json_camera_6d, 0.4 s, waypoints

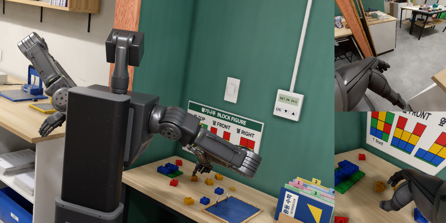R 143 288 1883, -40 80 44, 59 -14 79, 47, tips 13 10 104, 20 69 105, 5 69 105, -9 34 55, -18 33 50. L -533 77 1822, -35 62 70, 73 -28 62, 81, tips 13 10 103, 18 -89 104, 3 -89 105, -11 -90 102, -24 -88 86. Base. Camera 790, 12 -96 -25
{"right": {"position": [0.143, 0.288, 1.883], "rotation": [-0.697, -0.583, 0.418, 0.592, -0.139, 0.794], "gripper": 0.047, "thumb": [0.013, 0.010, 0.104], "index": [0.020, 0.069, 0.105], "middle": [0.005, 0.069, 0.105], "ring": [-0.009, 0.034, 0.055], "little": [-0.018, 0.033, 0.050]}, "left": {"position": [-0.533, 0.077, 1.822], "rotation": [-0.585, -0.730, 0.354, 0.730, -0.282, 0.623], "gripper": 0.081, "thumb": [0.013, 0.010, 0.103], "index": [0.018, -0.089, 0.104], "middle": [0.003, -0.089, 0.105], "ring": [-0.011, -0.090, 0.102], "little": [-0.024, -0.088, 0.086]}, "base": [0.000, 0.000, 0.000]}

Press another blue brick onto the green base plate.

{"right": {"position": [0.249, 0.325, 1.827], "rotation": [-0.700, -0.583, 0.412, 0.585, -0.136, 0.800], "gripper": 0.048, "thumb": [0.013, 0.009, 0.104], "index": [0.020, 0.069, 0.105], "middle": [0.005, 0.069, 0.105], "ring": [-0.009, 0.034, 0.056], "little": [-0.018, 0.033, 0.049]}, "left": {"position": [-0.532, 0.077, 1.822], "rotation": [-0.585, -0.729, 0.354, 0.729, -0.283, 0.623], "gripper": 0.081, "thumb": [0.013, 0.010, 0.103], "index": [0.018, -0.089, 0.104], "middle": [0.003, -0.089, 0.105], "ring": [-0.011, -0.090, 0.102], "little": [-0.024, -0.088, 0.086]}, "base": [0.000, 0.000, 0.000]}
